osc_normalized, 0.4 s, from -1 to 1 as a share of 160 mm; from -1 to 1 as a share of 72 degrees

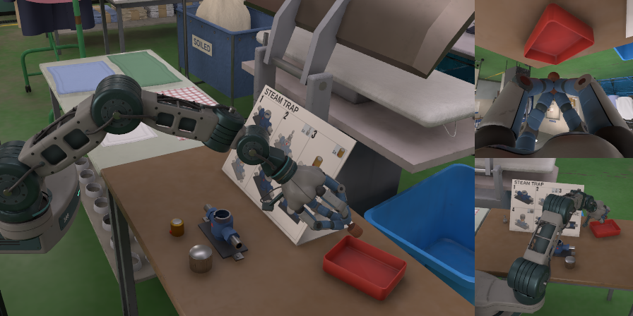R 825 -131 153, 76 -13 -63, 56 63 54, 8, tips 0 -14 157, 14 0 157, 0 13 157, -14 0 157. Base. Camera 565 -1011 799, 3 87 -49, 100 -2 2

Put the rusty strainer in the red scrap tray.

[0.365, -0.068, -0.240, 0.014, 0.079, -0.007, 1.00, 0.000, 0.000, 0.000, 0.000, 0.000, 0.000, 0.000, 0.000, 0.000, 0.000, 0.000, 0.000, 0.000, 0.000, 0.000]
